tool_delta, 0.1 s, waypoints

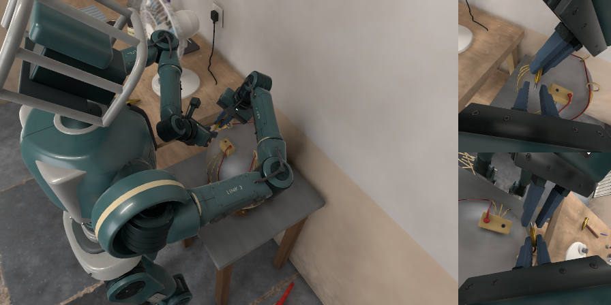R 2 773 762, -52 85 8, -80 -52 30, 10. L -27 788 731, 50 65 57, 74 2 -67, 22. Base. Camera 1118, 3 77 63, 100 -4 0

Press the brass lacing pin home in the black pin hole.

R500499496501494497490 L495499496500493496500 B500500500
